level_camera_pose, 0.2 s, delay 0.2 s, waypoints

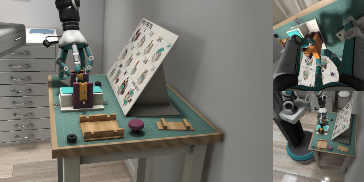R -193 323 1010, 20 91 -36, 84 3 54, 41, tips 0 -30 146, 89 -29 145, 14 19 144, -19 26 147, -89 -29 145. Base. Camera 411, 3 35 94, 100 -7 0
R452581502520591464584503554041t500500500i500500500m500500500r500500500l500500500 B500500500

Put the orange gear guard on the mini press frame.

R452581502514594468584506553027t500507498r505491496
